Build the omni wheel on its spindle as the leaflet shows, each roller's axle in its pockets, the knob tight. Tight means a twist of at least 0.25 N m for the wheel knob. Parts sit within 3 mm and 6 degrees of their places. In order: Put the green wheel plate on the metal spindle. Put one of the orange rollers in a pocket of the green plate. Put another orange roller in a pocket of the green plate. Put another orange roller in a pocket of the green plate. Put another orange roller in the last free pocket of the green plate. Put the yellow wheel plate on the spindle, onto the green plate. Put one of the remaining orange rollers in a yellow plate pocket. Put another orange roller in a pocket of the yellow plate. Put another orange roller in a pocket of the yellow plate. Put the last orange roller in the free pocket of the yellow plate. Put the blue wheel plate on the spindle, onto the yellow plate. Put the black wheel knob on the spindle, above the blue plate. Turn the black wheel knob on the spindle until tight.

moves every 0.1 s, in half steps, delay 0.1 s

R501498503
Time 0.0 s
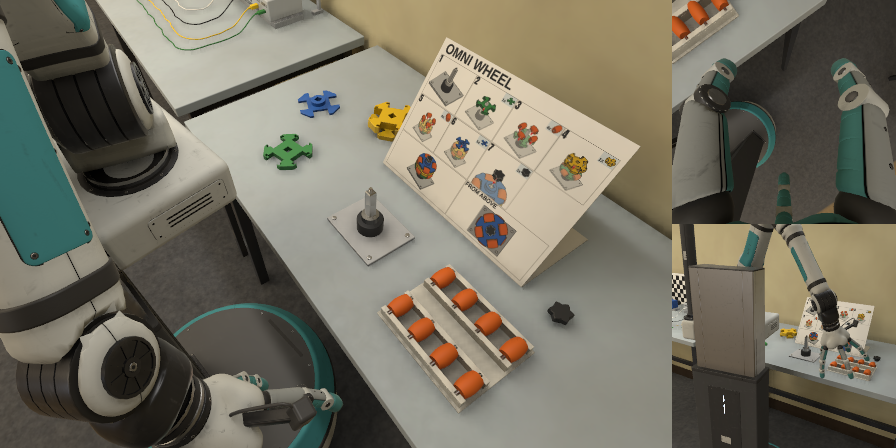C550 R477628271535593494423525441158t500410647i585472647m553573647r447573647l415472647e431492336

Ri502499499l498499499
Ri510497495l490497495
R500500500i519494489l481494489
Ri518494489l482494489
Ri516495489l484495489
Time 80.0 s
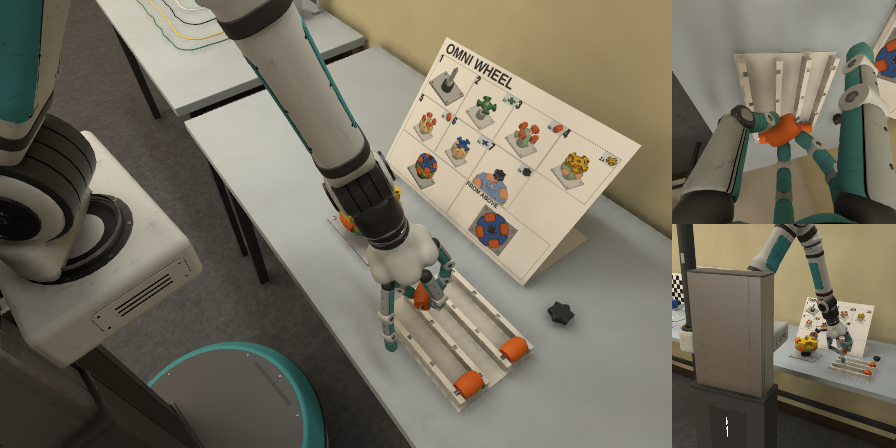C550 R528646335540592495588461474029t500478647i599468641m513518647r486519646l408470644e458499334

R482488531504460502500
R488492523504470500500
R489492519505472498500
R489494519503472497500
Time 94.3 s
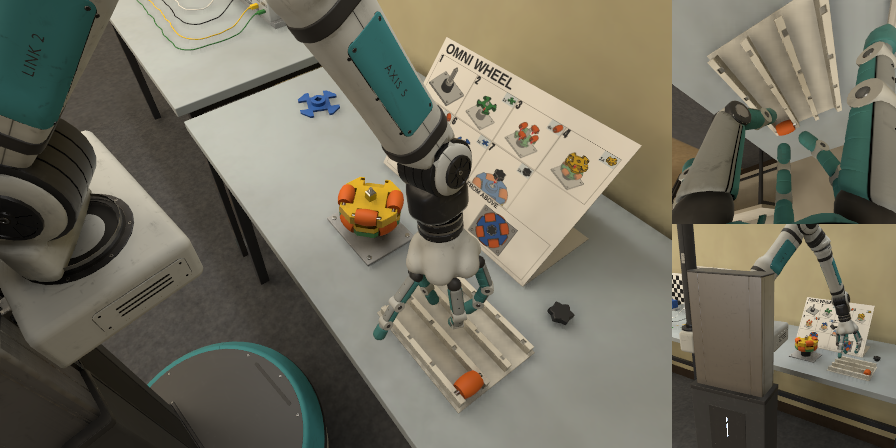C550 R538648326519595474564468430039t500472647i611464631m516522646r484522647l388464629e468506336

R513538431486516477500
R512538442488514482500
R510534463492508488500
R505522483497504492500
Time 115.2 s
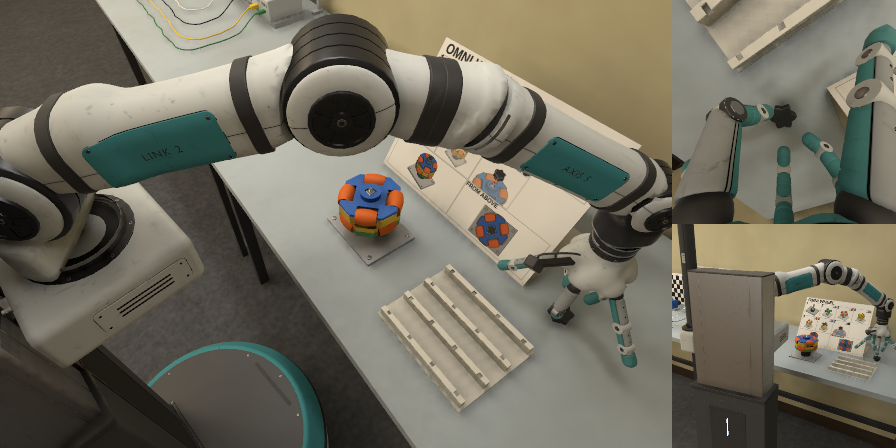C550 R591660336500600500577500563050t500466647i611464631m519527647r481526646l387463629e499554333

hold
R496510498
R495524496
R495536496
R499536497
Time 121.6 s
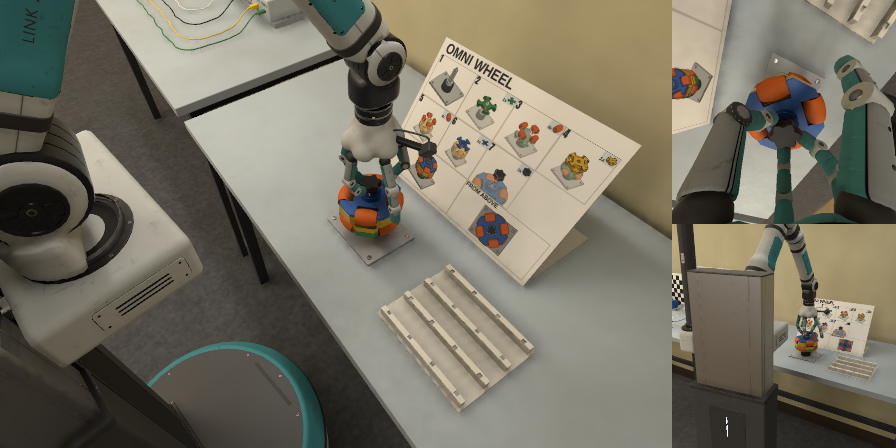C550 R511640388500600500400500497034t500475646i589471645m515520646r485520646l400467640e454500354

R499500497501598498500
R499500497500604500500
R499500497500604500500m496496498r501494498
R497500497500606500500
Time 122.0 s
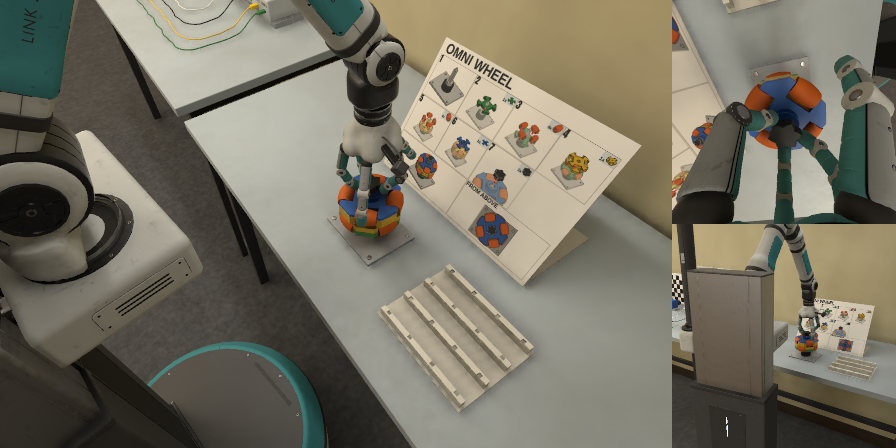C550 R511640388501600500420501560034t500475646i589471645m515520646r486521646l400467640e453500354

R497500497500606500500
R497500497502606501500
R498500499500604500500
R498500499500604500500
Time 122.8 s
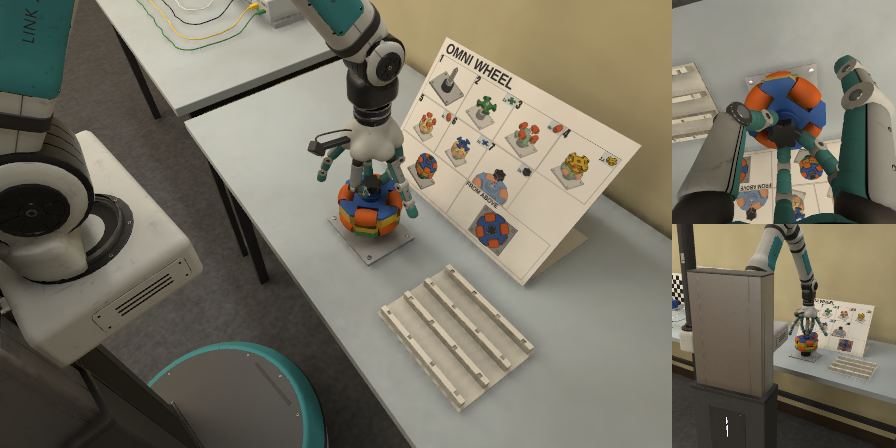C550 R511640388500600499560501580034t500475646i589471645m515520646r485520646l400467640e453500354

R498500499501604498500
R498500499500604500500
R500502500502606501500
R500502500502606501500
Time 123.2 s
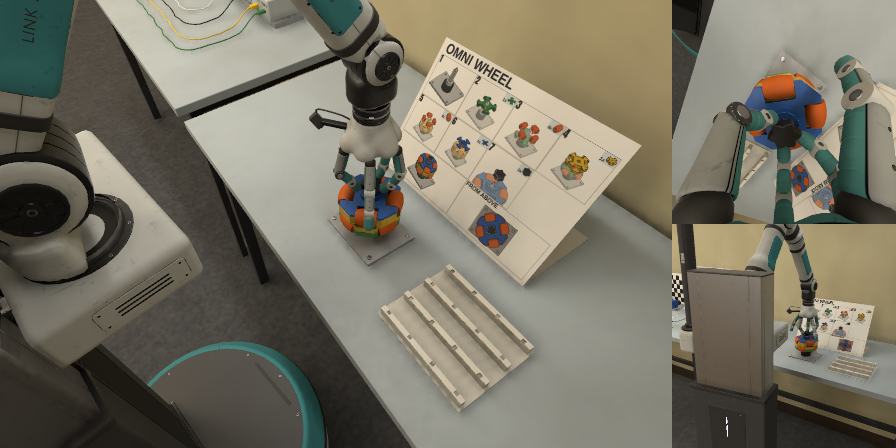C550 R510640388500600499599500515034t500475646i589471645m515520646r485520646l400467640e453500354

R500500500500606500500
R500500500500606500500
R500500500500604500500
R501500498500604500500
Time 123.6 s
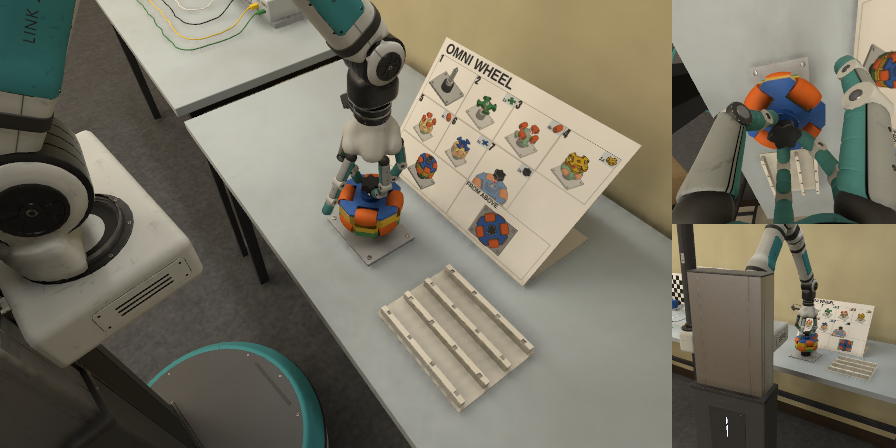C550 R511640389500600500581500441034t500475646i589471645m514520646r485520646l400467640e454500354

R501502498501606498500
R501500498501606498500
R501500498500606500500
R501502498500604500500
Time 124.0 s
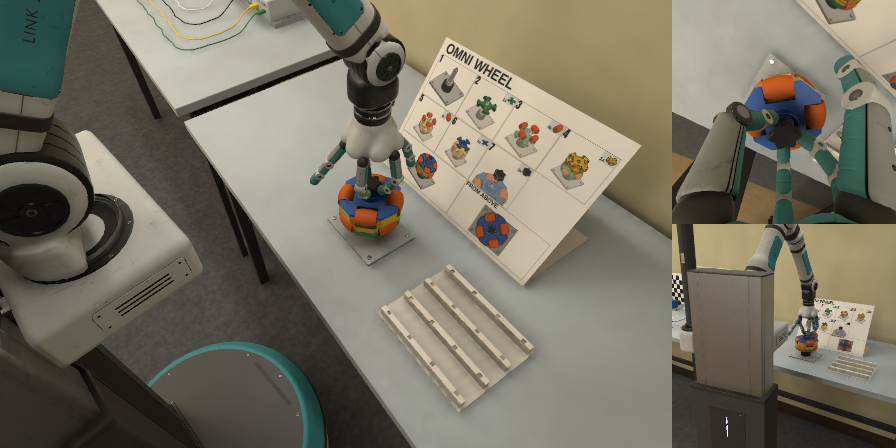C550 R511640389500600500516500401034t500475646i589471645m514520646r485520646l400467640e454500354

R501500498500592500500
R501500498501576498500
R501500498501546498500
R500500500500518500500r502493497
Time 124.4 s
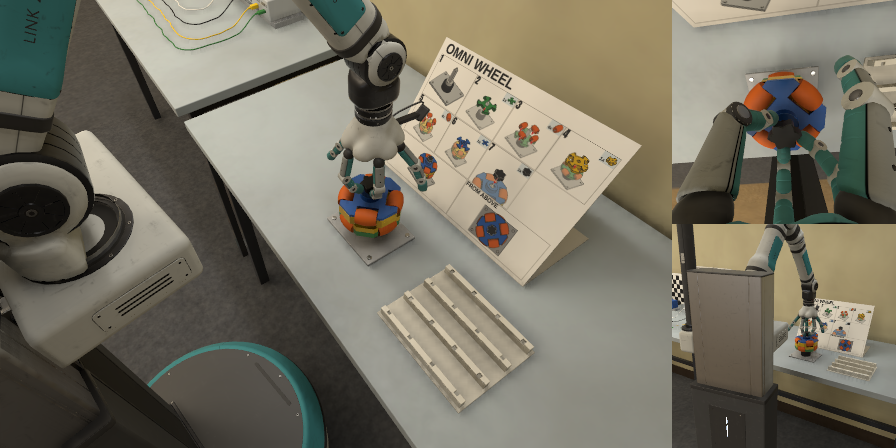C550 R511640388500600500450500413034t500475646i589471645m514520646r485520646l400467640e454501354

hold
hold
R499498497500500500500
hold
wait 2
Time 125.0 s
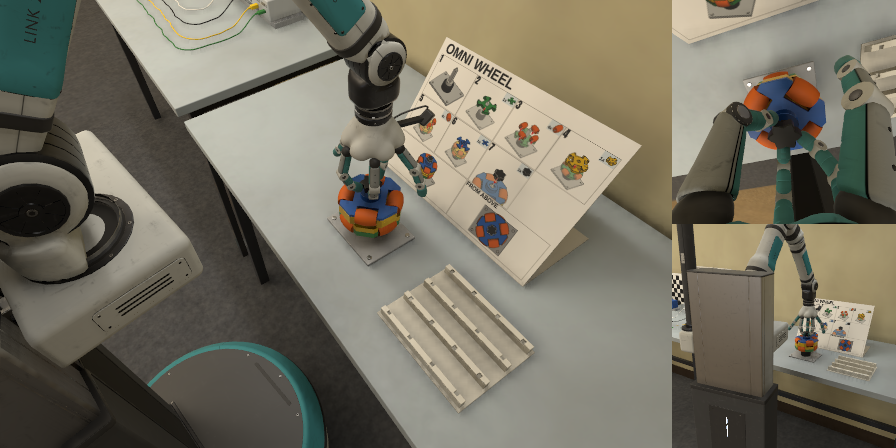C550 R511640388500600500443500418034t500475646i589471645m514520646r485520646l400467640e454501354

Rm498495498
Rt500503499m499498499r501497499
Rt500499500m500501500r500501500
hold
Rm500501500r499501500
Rt500499500m501501500
Rt500498500i502499499m502502500r499501500l499500499
Rt500494500i504499498m504505500r497504500l498499498
Rt500493500i512496494m505506500r496506500l492498494
Ri513496492l490497492
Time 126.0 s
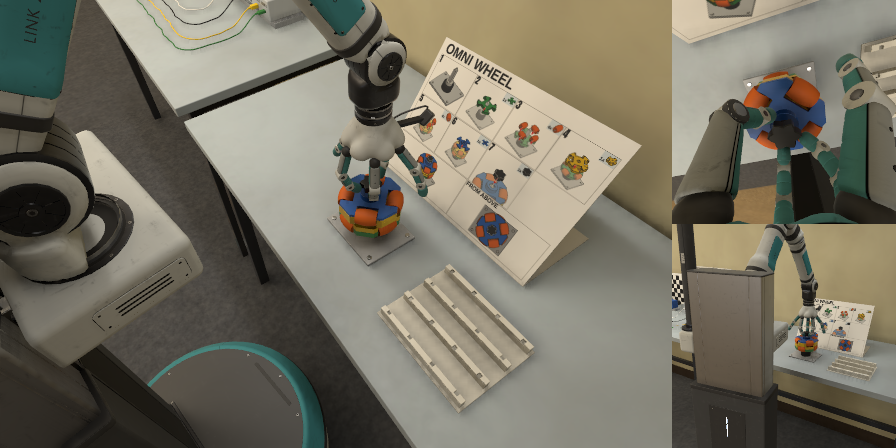C550 R511640388500600500443500418044t500470646i591470644m517524646r483524646l399467639e454501354

Rt500497501i515495490r498503501l491497493
Ri513496490l494498495
Ri510497493l496499496
R501498487
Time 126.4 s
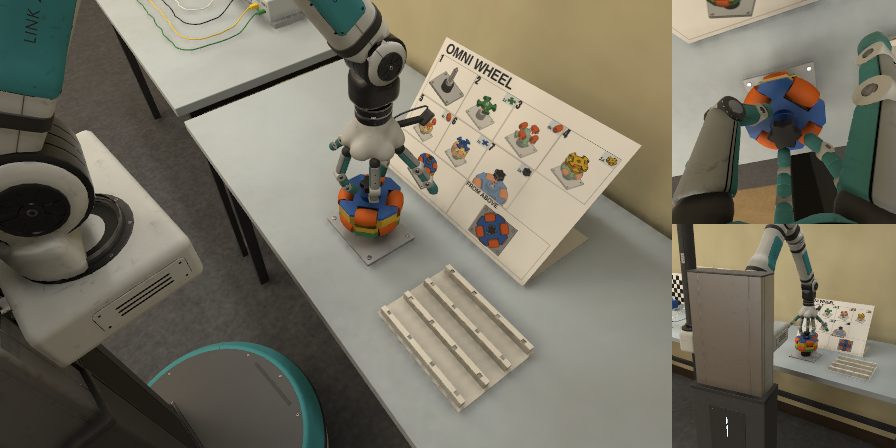C550 R511640388500600500443500418053t500465647i608465633m520528646r480528647l389464631e454501354

R502498470500498500500i503499498
R502498460500490500500
R506498461500476500500l498499498
R508498462501460498500
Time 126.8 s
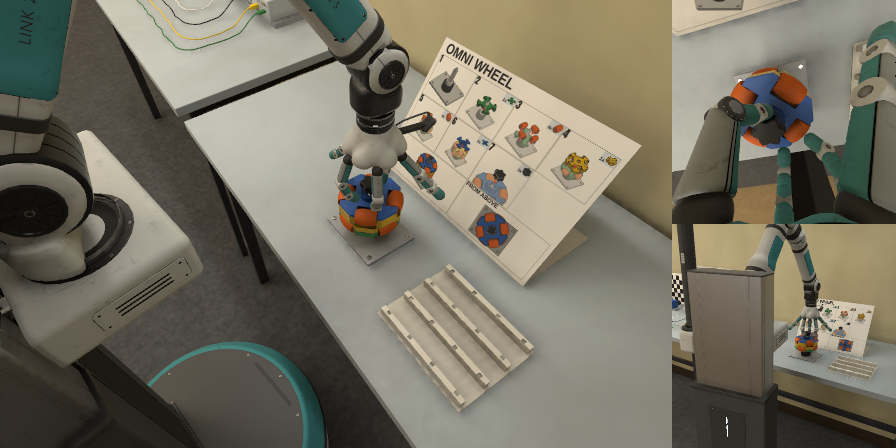C550 R512640382500600500448500415054t500464647i612464630m520528646r480528647l391465633e454500352

R503498458500446500500
R494498458500440500500t500503499l496499496
R486500468500438500500t500505498
R476502485499438502500t500505498
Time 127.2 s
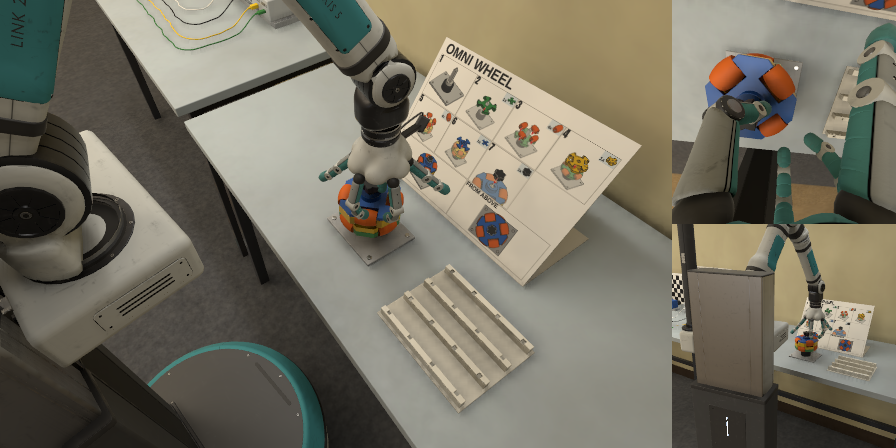C550 R513640375501600501484501401054t500464647i612464630m520528646r480528647l392465633e453499348

R474500504497438501500
R482500521498436499500
R491500535500436500500t500496501l494498494
R504502545500438500500t500494502
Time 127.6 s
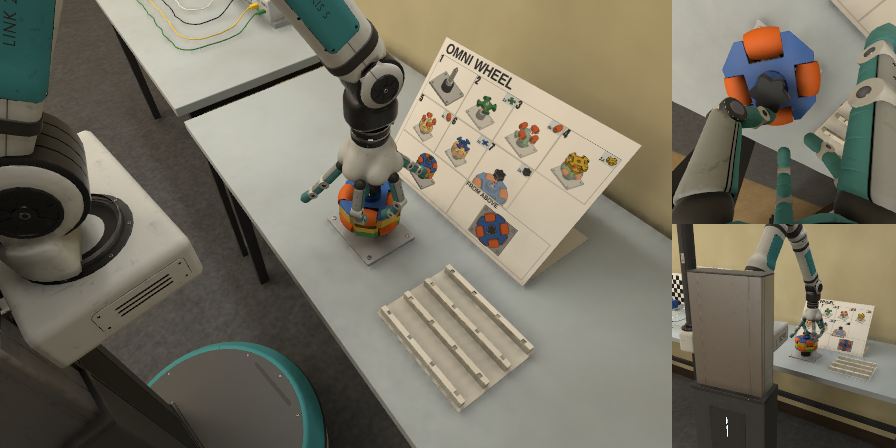C550 R509640376501600500530500405049t500471644i612464631m520528646r480528647l392465633e452498348

R518500549500438500500t500493503l496499496
R536498548500438500500t500492503l496499496
R545500542500440500500
R549500528501440498500l496498496
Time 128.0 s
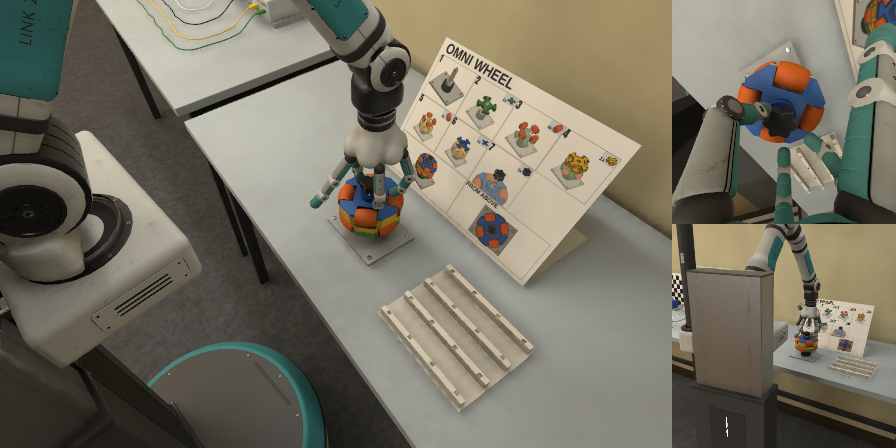C550 R513640386500600499569500428055t500462647i611464631m520528646r480528647l390465632e454500353

R551498513503440499500
R545498498502440501500t500503499
R536500487500438500500t500506499
R520500480500438500500t500508498
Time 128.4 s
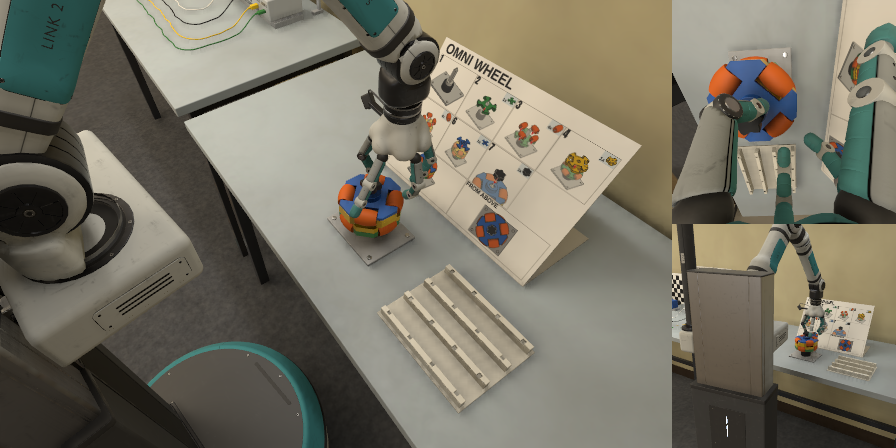C550 R524640389500600500594500465058t500459648i611464631m520528646r480528647l388464630e460504355

R499500471500438500500t500507499
R482500477500436500500t500502500
R468500488498436499500t500499500
R457502503498438499500t500496501
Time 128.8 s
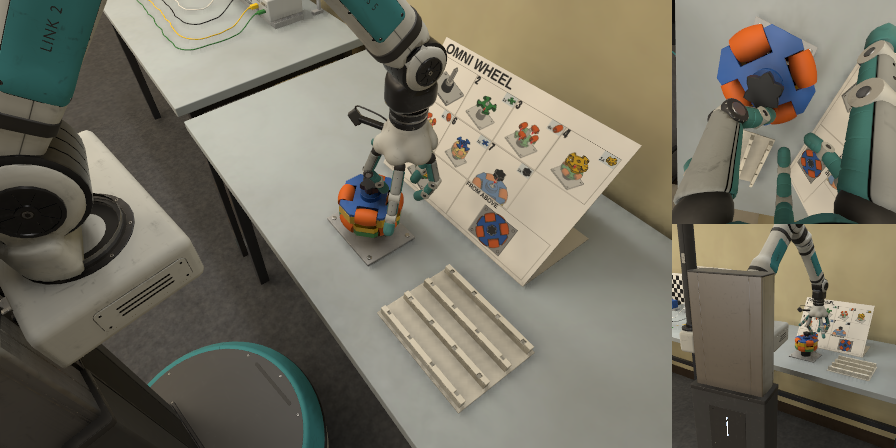C550 R524640385500600500599500510049t500471645i611464631m520528646r480528647l388463630e461504353

R452502516500438500500t500494502
R452502529500440500500t500491503
R455500544500440500500t500491502
R466500553500440500500t500495501
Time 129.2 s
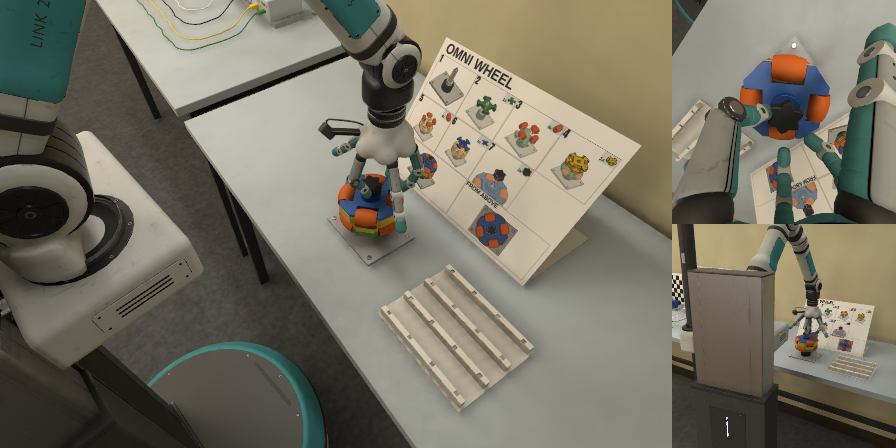C550 R515641388500600500585500553054t500464647i611464631m520528646r480528647l388463630e456502354

R480500555500440500500
R496500549502440501500t500502500
R508498541502440501500t500505499
R518498528503440499500t500507498
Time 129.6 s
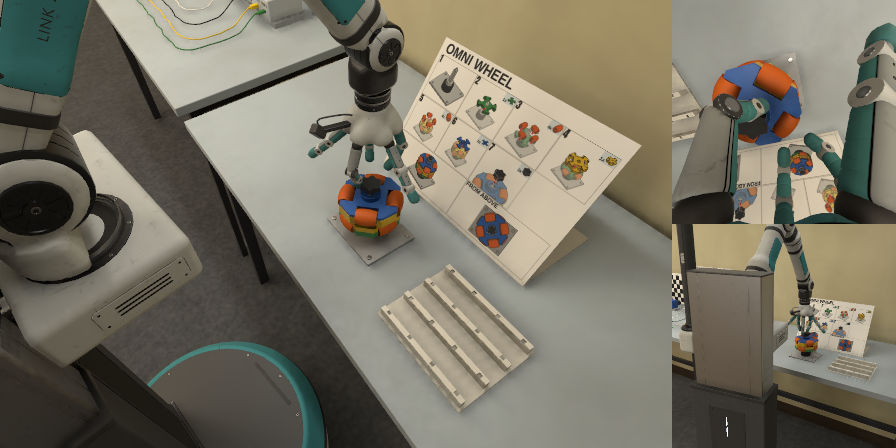C550 R511641399500600500553501585058t500458648i611464631m520528646r480528647l388463630e455503359

R526498511501438498500t500509498
R526500490501436498500t500506498
R516500474502436501500
R499500462502436501500
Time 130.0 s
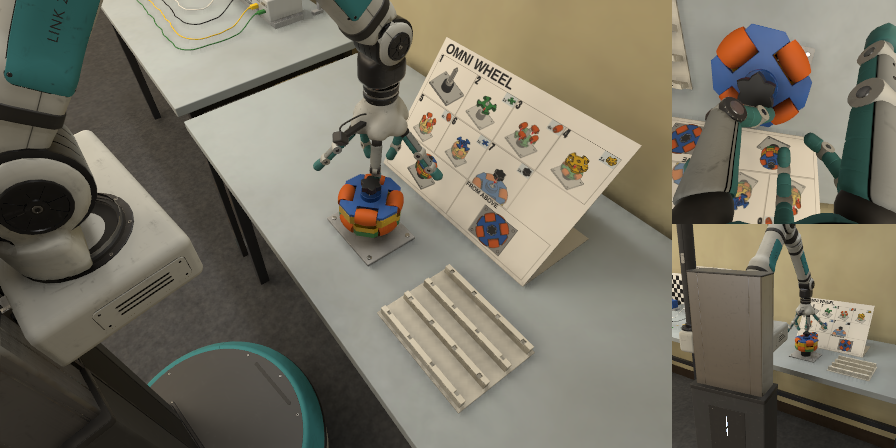C550 R516641401500600500511500599050t500470645i611464631m520528646r480528647l388463630e457505361

R484498456500438500500t500496502
R475500458500444500500t500494503
R470500463500456500500t500493503
R474500475500472500500t500494502
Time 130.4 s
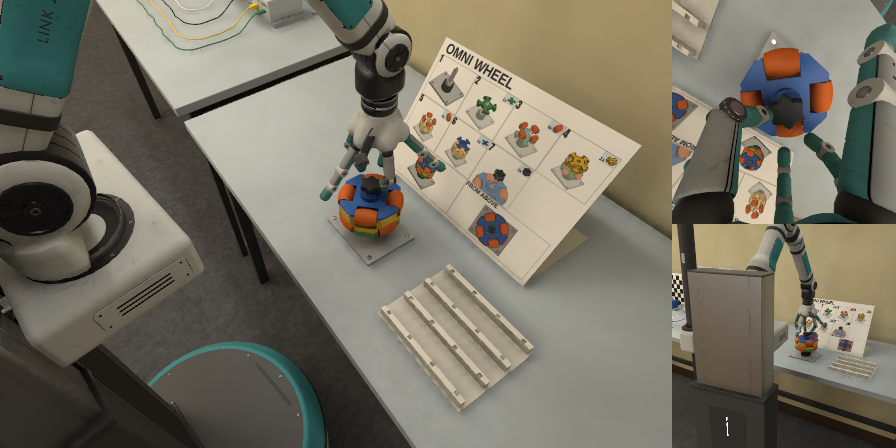C550 R513641394500600500467500595052t500468646i611464631m520528646r480528647l388463630e456503357

Rt500496501
R495500496t500498500
hold
Rt500501499
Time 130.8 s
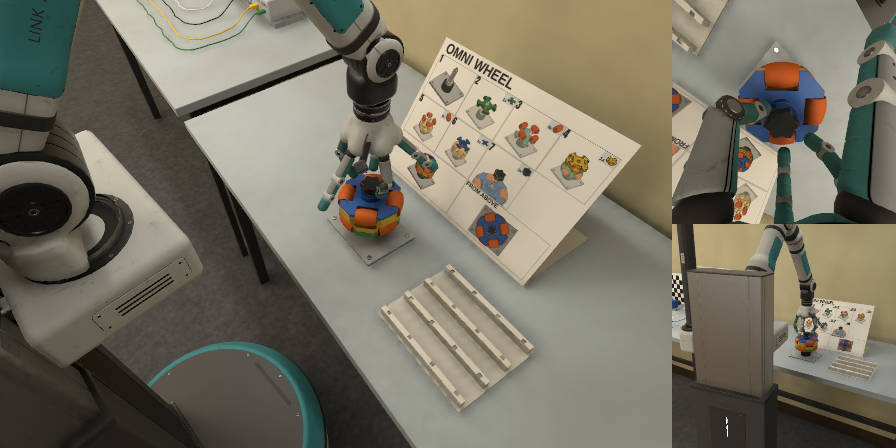C550 R511641392500600500459500591055t500462648i611464631m520528646r480528647l388463630e454501356

R493498495
R484498493500504500500t500502499
R474498495500506500500
R467500501500508500500t500503499
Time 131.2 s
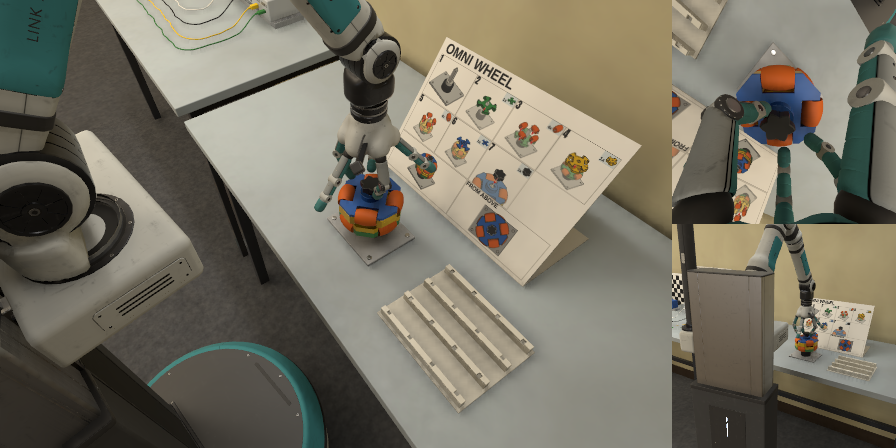C550 R509641391500600500461500592056t500462647i611464631m520528646r480528647l388463630e453501355

R466500513500508500500t500504499
R471498527500508500500t500505499
R485498535500510500500t500506499
R500498539500510500500t500507499
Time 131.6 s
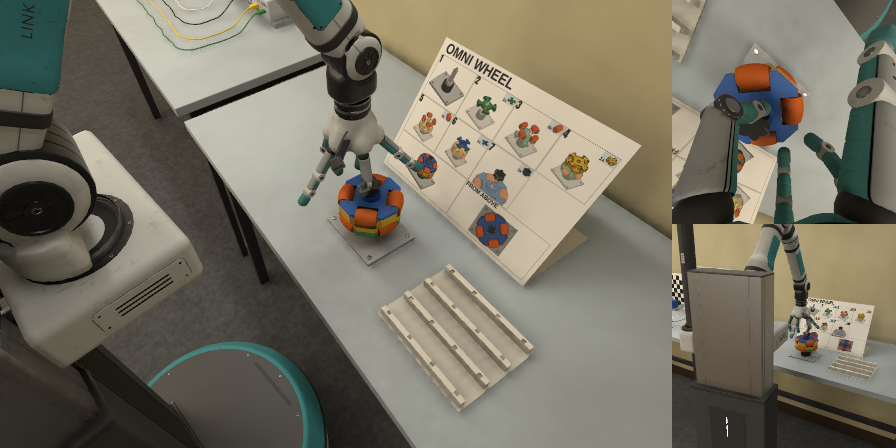C550 R503641395500600500467500594056t500461647i611464631m520528646r480528647l388463630e450500356

R515498540502508501500t500507498
R531498533503506499500t500506498
R540500518500508500500
R542500503500508500500
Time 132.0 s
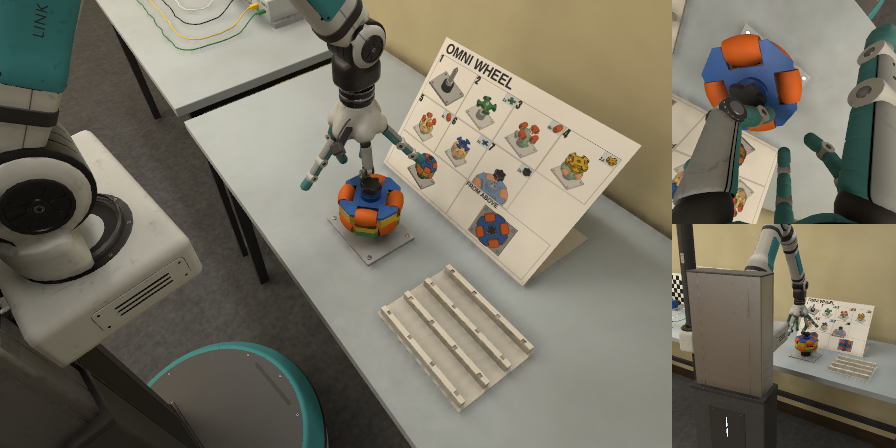C550 R506641402500600500473500596050t500470645i611464631m520528646r480528647l388463630e452502360

R539500486503508499500t500497502
R532500472503508499500t500495502
R521500461500508500500t500492503
R508500458500508500500t500490503
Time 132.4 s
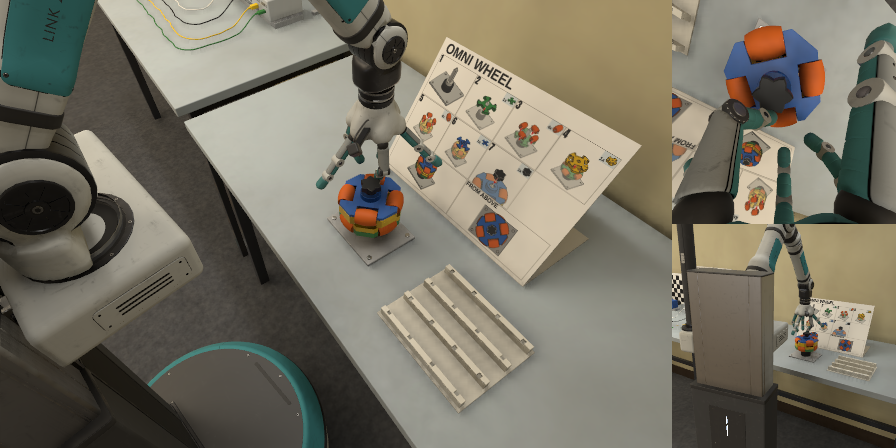C550 R514641400501600500479500598048t500473644i611464631m520528646r480528647l388463630e456504360

R494500458500508500500t500489503
R484502467499508502500t500490503
R485500480
R493500490500502500500t500496501
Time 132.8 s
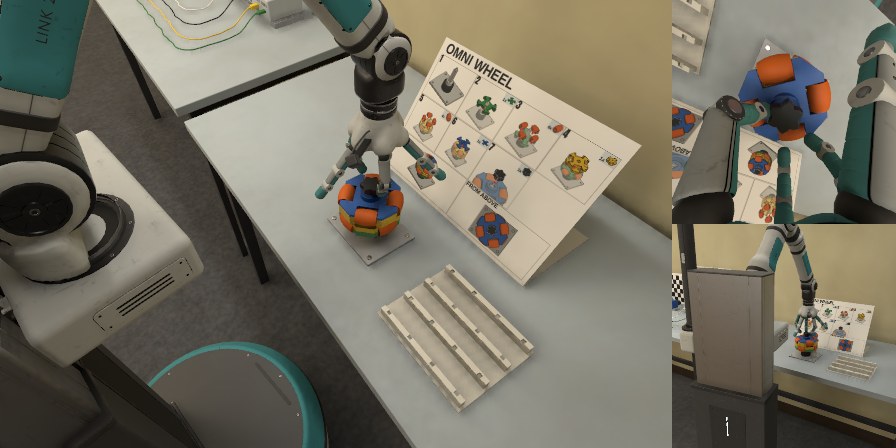C550 R513641393500600500484500599055t500462648i611464631m520528646r480528647l388463630e456502357

R502500490t500499500
R510498482t500501500
R498496480t500504499
R475498482t500504499
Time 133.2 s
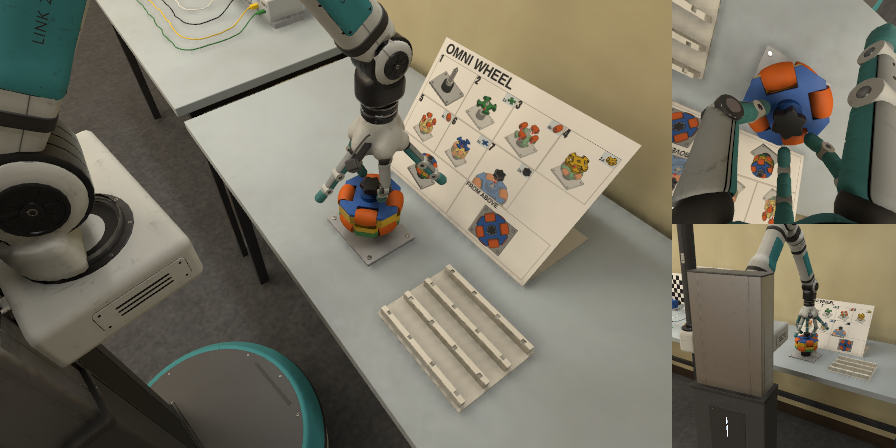C550 R514641390500600500484500599056t500461648i611464631m520528646r480528647l388463630e456502356

R468500488t500503499
hold
hold
Rt500501500
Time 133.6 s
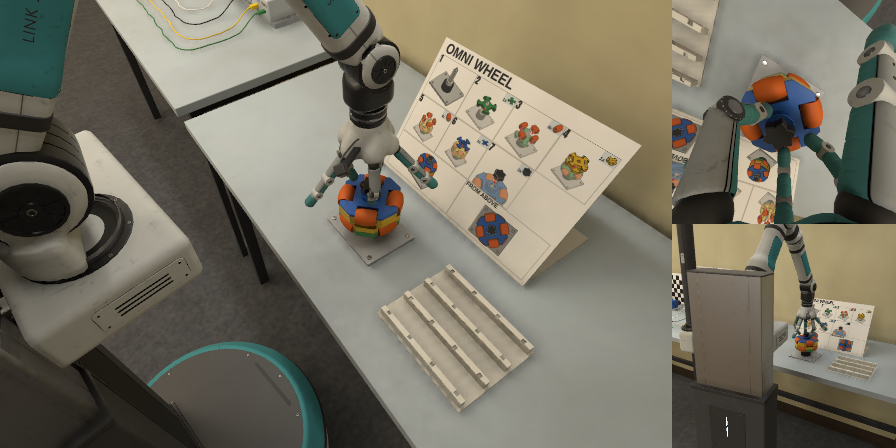C550 R509641388500600500484500599054t500464647i611464631m520528646r480528647l388463630e453500354

Rr501499500l499500499
R499498497500498500500t500504500m498498501r503496500
R499498497500492500500t500507500m496495501r505494500
Rt500510500m494492500r506492500
